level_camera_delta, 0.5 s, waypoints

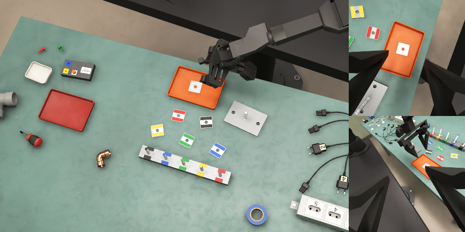R -136 1278 868, 50 59 -63, -77 -2 -64, 66. L -73 1421 671, -47 88 11, 26 2 97, 66. Camera 1540, -11 93 35, 99 12 0

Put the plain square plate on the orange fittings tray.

R500500500500500500500 L507495501500500500500
